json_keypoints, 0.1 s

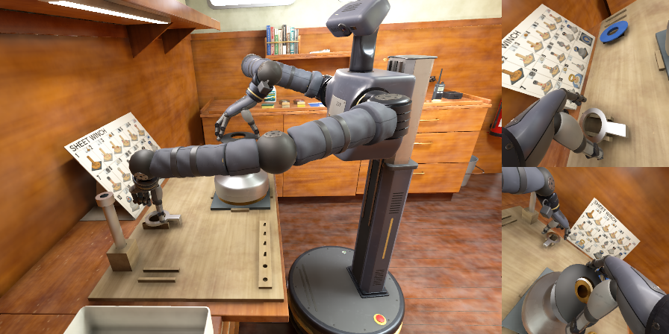R 462 56 235, 2 0 -100, 99 -10 2, 96, tips 15 -20 120, 22 108 123, 4 109 124, -12 104 122, -28 101 104. L 723 193 66, 0 0 -100, -50 86 0, 96, tips 15 8 124, 24 -102 125, 6 -102 125, -10 -40 66, -21 -39 59. Base. Camera 454 867 510, -4 -90 -43, -100 6 -4
{"right": {"points": [458.8, 55.9, 354.8, 403.9, 61.7, 233.5, 519.3, 49.9, 236.2], "thumb": [15.0, -19.5, 119.7], "index": [21.6, 108.1, 123.2], "middle": [4.5, 109.0, 124.0], "ring": [-12.5, 104.5, 121.9], "little": [-27.6, 100.8, 104.2]}, "left": {"points": [722.8, 193.3, 185.9, 693.5, 243.4, 66.0, 751.7, 143.5, 65.8], "thumb": [15.1, 8.4, 123.9], "index": [23.8, -102.3, 125.5], "middle": [6.0, -102.3, 125.2], "ring": [-10.0, -40.2, 66.1], "little": [-21.2, -39.0, 59.4]}, "base": [0.0, 0.0, 0.000]}

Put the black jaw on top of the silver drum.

{"right": {"points": [457.0, 51.6, 353.1, 402.9, 60.7, 231.6, 518.2, 48.8, 234.7], "thumb": [12.1, -7.5, 121.7], "index": [20.4, 99.6, 125.8], "middle": [4.7, 102.6, 125.0], "ring": [-12.3, 100.4, 122.9], "little": [-27.9, 102.2, 103.7]}, "left": {"points": [722.8, 193.1, 186.0, 693.4, 243.4, 66.1, 751.8, 143.2, 65.9], "thumb": [15.1, 8.3, 123.9], "index": [23.8, -102.4, 125.8], "middle": [6.1, -102.1, 125.2], "ring": [-10.0, -39.9, 65.3], "little": [-20.9, -38.9, 59.5]}}
